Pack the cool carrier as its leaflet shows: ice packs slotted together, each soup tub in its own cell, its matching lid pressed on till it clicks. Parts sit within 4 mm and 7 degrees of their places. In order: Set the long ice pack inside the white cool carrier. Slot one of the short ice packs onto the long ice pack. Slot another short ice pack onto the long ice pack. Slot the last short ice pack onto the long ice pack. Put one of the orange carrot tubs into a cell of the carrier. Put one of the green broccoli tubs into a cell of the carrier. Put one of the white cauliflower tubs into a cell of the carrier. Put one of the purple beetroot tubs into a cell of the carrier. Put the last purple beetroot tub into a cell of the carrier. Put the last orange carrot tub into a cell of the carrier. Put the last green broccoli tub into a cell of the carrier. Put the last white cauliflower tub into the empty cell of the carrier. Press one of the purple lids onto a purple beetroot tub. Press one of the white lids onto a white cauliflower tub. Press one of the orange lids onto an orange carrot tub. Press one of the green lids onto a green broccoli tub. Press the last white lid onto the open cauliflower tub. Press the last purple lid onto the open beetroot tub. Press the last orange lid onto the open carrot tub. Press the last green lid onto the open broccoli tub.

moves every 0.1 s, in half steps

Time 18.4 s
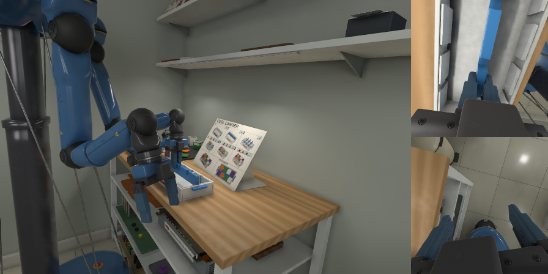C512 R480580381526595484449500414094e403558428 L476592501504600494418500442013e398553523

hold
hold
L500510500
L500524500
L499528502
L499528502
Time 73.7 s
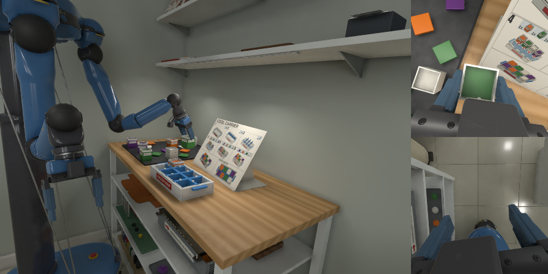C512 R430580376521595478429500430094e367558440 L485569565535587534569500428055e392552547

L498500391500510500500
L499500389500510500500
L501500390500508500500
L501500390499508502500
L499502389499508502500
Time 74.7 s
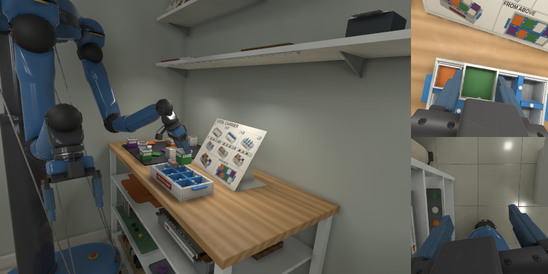C512 R430580376521595478429500430094e367558440 L484575508539587529558501418055e395549528

L499524483
hold
L500502500
hold
hold
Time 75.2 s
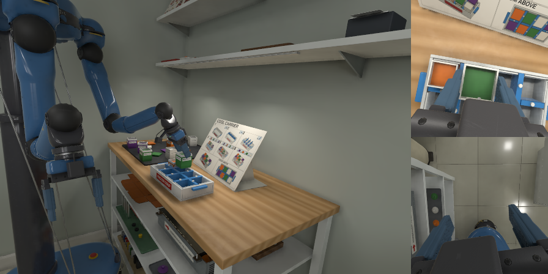C512 R430580376521595478429500430094e367558440 L484577507539588528558500418055e394549528

L497510501
L497522501498502499500
L497528501
L497526501
L497524501
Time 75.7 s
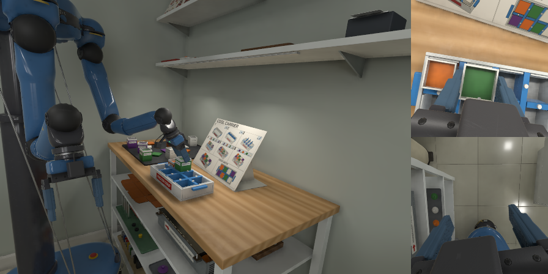C512 R430580376521595478429500430094e367558440 L484584507540588527557499418055e392550529

L500524500
L500524500
L500524500
L500524500
L497522501
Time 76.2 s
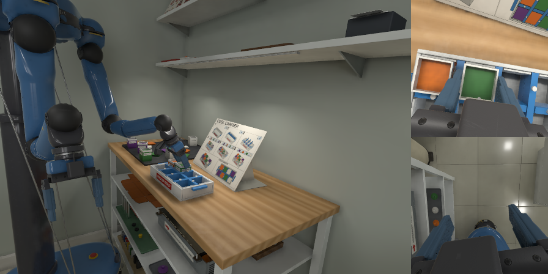C512 R430580376521595478429500430094e367558440 L484591507540588527557499418055e391550530

L497512501
hold
hold
L500502500500500500510
L500502500500500500507
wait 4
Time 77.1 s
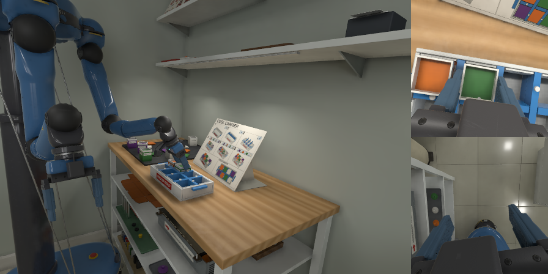C512 R430580376522595478429500430094e367558440 L484592507540588527557500418061e391551530

hold
hold
L500488500
L499470502
L494456516499500502500
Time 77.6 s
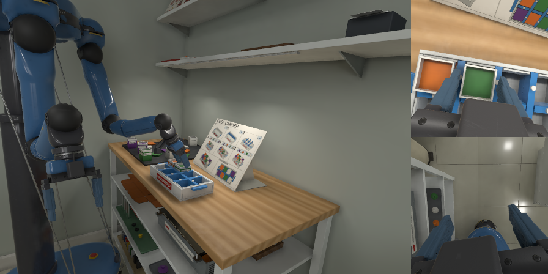C512 R430580376521595478429500430094e367558440 L484588508540588527557500418062e391550530

L487452542497500505500
L478464569494498508500
L470484588493498510500
L466500598492500512500
L467506600492500512500
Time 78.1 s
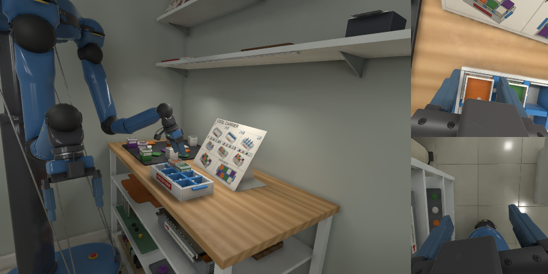C512 R430580376522595478429500430094e367558440 L477582530532592521557499418062e386554538

L468508599492498512500
L468508599492498512500
L465508599494498513500
L465506599494498513500
L467506600491498513500
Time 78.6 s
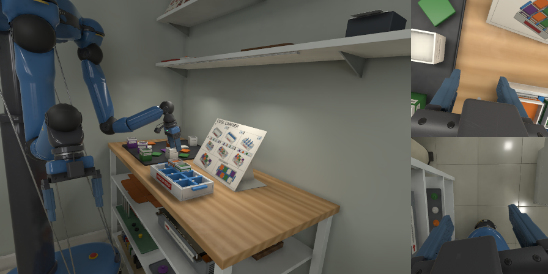C512 R430580376522595478429500430094e367558440 L468584557521597514558500419062e381556547

L468506599492498512500
L468506594493498510500
L471506587494498508500
L476504568497500508500
L483502551498500506500
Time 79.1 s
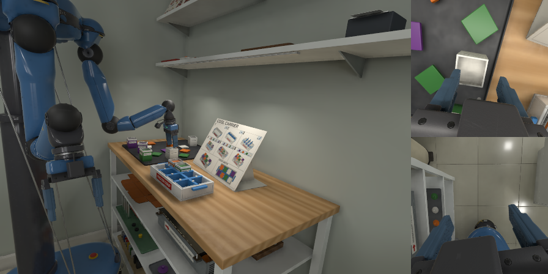C512 R430580376522595478429500430094e367558440 L460586580513599508559499419062e381556554

L491502532
hold
L499500502
hold
hold
L498516499499500502511
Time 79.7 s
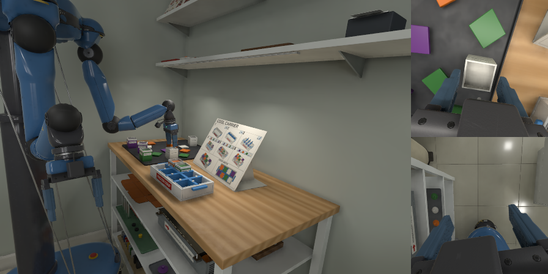C512 R430580376521595478429500430094e367558440 L459586583512599508559500419062e381555555

L498532499
L499534502
L500528500
L500516500
L500506500
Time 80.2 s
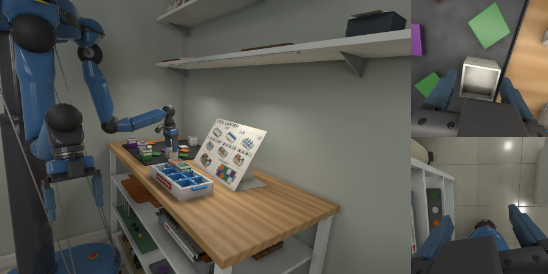C512 R430580376521595478429500430094e367558440 L459594583511599508559500419073e379556554

hold
hold
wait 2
L498498499500498500460
L498500499500498500460
L500500500500500500460
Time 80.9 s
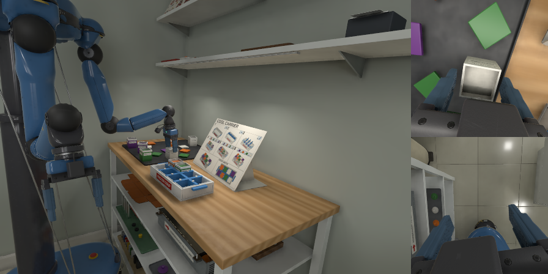C512 R430580376521595478429500430094e367558440 L459594583511599508560500420073e379556554

hold
hold
hold
hold
L500500500500500500460
L500500500500500500490
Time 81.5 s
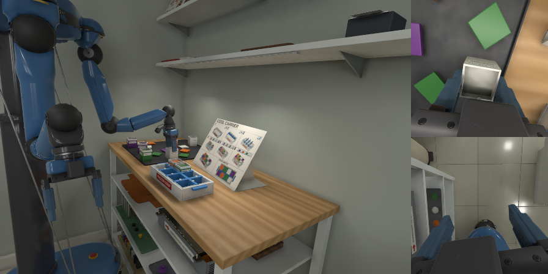C512 R430580376522595478429500430094e367558440 L459594583511599508560500420056e379556554

L500500500500500500490
L500488500500500500490
L500470500
L502448497502500497500
L507426490503500492500
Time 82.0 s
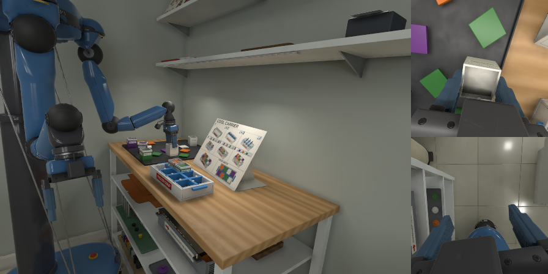C512 R430580376521595478429500430094e367558440 L460586582513599509560500420055e380556554

L517422468503502488500
L528432440504502483500
L536452418501500484500
L540474404499500490500
L541490400498502496500
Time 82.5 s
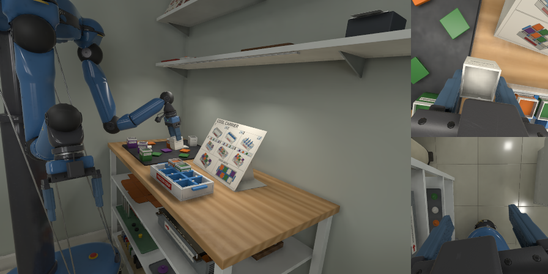C512 R430580376521595478429500430094e367558440 L468572562524596511559494419055e384555551

L539496398496502499500
L538500400494502501500
L538500400495502504500
L536502399497500505500
L536502399498500506500
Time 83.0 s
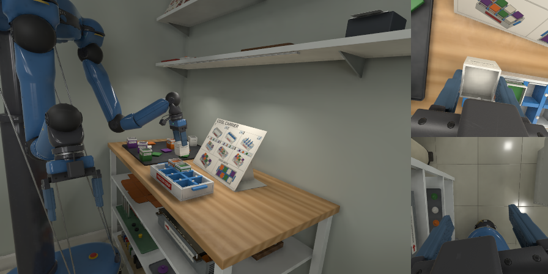C512 R430580376521595478429500430094e367558440 L478573534521597508558494419055e394551543

L536500399497502508500
L536500399498502511500
L537500402501502510500
L538500400501502510500
L534498405500500507500
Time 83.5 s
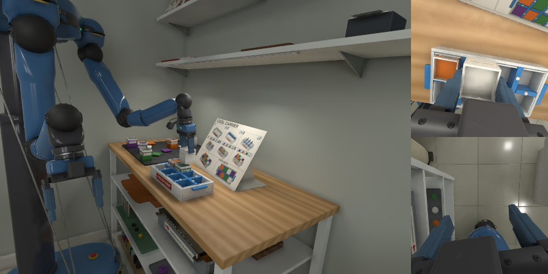C512 R430580376521595478429500430094e367558440 L488574506511599508558500418055e409541530

L532498413501500503500
L527498431
L519498450
L513498470
L505498489
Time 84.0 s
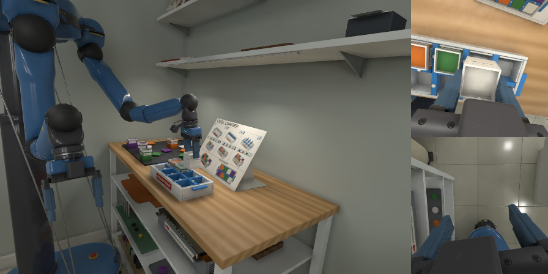C512 R430580376521595478429500430094e367558440 L494573492511599508558501418055e417532520

hold
hold
hold
hold
L500516500
L500534500
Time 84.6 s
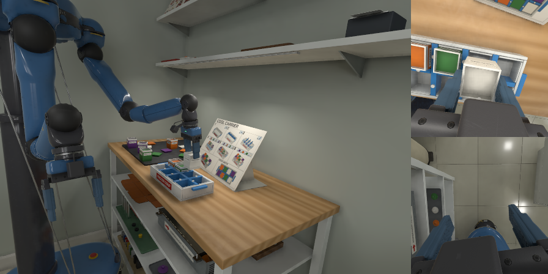C512 R430580376521595478429500430094e367558440 L494575492511599508558500418055e416532520

L497538501
L497532501
L498528499
L500524500
L500524500
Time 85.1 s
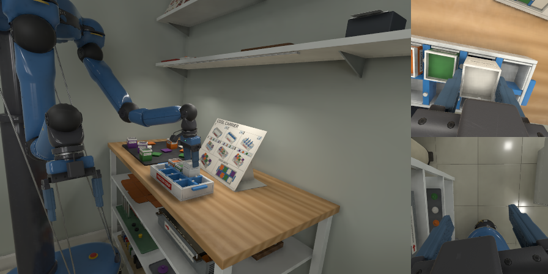C512 R430580376521595478429500430094e367558440 L494584492511599508558500418055e415534521

L499524502
L500524500
L498524499
L498522499
L499520502
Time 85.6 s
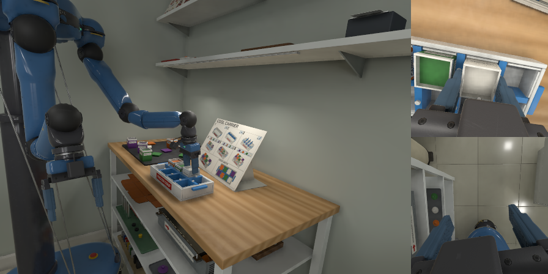C512 R430580376521595478429500430094e367558440 L494592492511599508558500418055e415534521

L500510500
hold
hold
L500502500500502500510
L500502500500502500507
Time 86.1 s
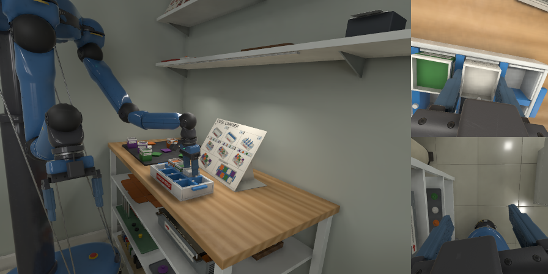C512 R430580376522595478429500430094e367558440 L494593492511599508557500418055e415534521

hold
hold
hold
hold
L500488500
L499470502
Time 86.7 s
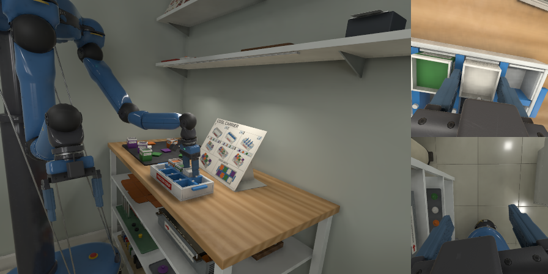C512 R430580376521595478429500430094e367558440 L494592492511599508557500418062e415534521

L491456513
L480450537
L466458562501500498500
L455478583
L447496594501502498500
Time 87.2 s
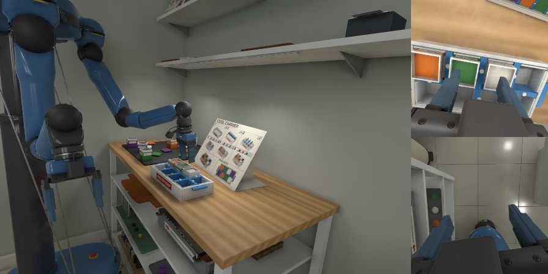C512 R430580376521595478429500430094e367558440 L487582504513599508557499418062e407542528

L446502599
L446504599503502499500
L446504596503502499500
L444504595503502499500
L440504594503502499500
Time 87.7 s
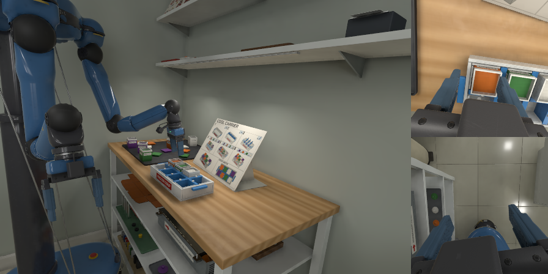C512 R430580376521595478429500430094e367558440 L472582531514599509555499416062e390552541

L438504593503502499500
L436504592503502499500
L435504591503502499500
L433504590503502499500
L430504588503502499500
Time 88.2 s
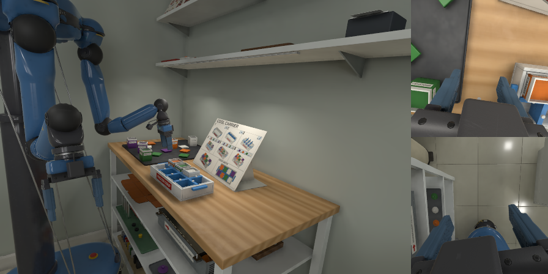C512 R430580376522595478429500430094e367558440 L455583556516598509553499415062e372557548

L429504585503502499500
L429504585501502498500
L427504584502502497500
L424504582
L422504580503502499500
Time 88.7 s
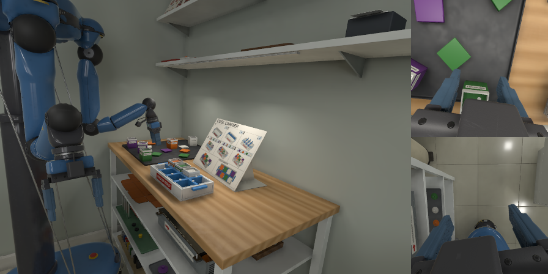C512 R430580376522595478429500430094e367558440 L435584579519598510551499414062e356558547

L424504582503502499500
L424504582503502499500
L423504579503502499500
L423504579
L422502580503500499500
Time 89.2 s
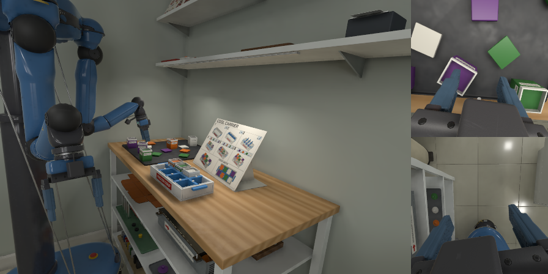C512 R430580376522595478429500430094e367558440 L415585601521597510549499413062e352558541

L422502580504502498500
L422504580
L424504582
L426504578502502501500
L432504570503502499500
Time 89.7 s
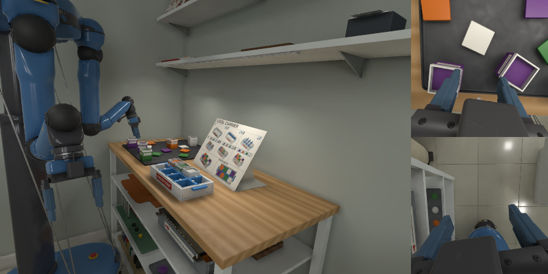C512 R430580376522595478429500430094e367558440 L394585622523597511548499412062e358558545

L446502555
L461502541
L476502525
L491500511
hold
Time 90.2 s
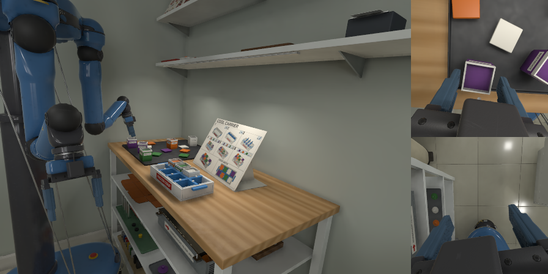C512 R430580376522595478429500430094e367558440 L385586632523597512547499412062e359558551

hold
L498516499502500501511
L498530499
L498534499
L497530501
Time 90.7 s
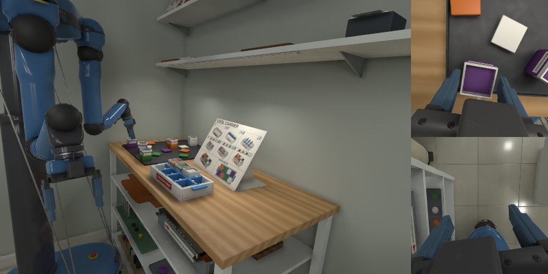C512 R430580376522595478429500430094e367558440 L385591632522597512547500412062e359558549

L497518501
L500506500
hold
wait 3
L500500500500500500460
L500500500500500500460
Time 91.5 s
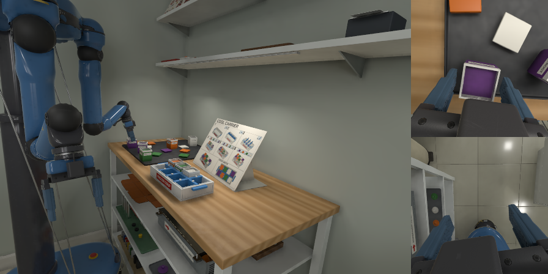C512 R430580376521595478429500430094e367558440 L384594632522597513548500412073e359558548

L500500500500500500460
hold
L500498500500500500460
L500498500500500500490
L500488500500502500490
